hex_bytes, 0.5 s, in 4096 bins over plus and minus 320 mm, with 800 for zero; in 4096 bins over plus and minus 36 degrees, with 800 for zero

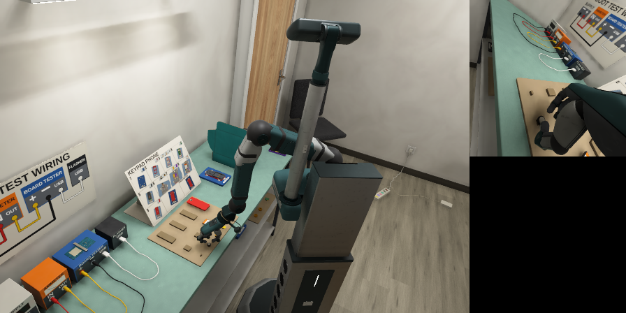R -14 1124 991, 0 100 0, -98 0 -19, 10, tips 17 29 106, 17 65 108, 6 43 74. Base. Camera 1150, 5 55 84, 100 -9 0

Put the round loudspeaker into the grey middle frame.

80280085A8078077FBE3A800800800800800800800800800800800800
